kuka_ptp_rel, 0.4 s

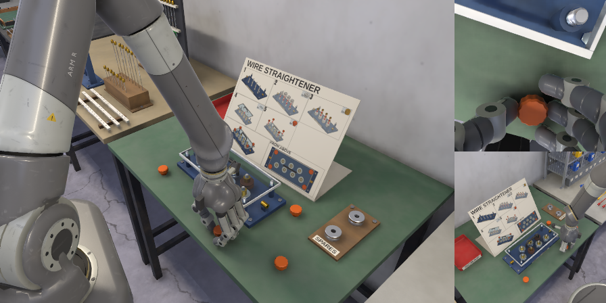R joints -47 34 -27 133 35 25 43, 415 139 25, 0 -1 -100, 43 -90 1, 27, tips 0 -24 176, 30 17 176, 0 27 179, -30 17 176. Torso joints 768. Base. Camera 161 -420 725, 37 71 -60, 88 -48 -4

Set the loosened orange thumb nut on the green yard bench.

GRIP(36.5)
SET_thumb({thumb_x 0.0, thumb_y -7.7, thumb_z 1.4})
SET_index({index_x 0.0, index_y 4.9, index_z 0.1})
SET_middle({middle_x 0.0, middle_y 9.7, middle_z 1.2})
SET_ring({ring_x 0.0, ring_y 5.9, ring_z 0.1})
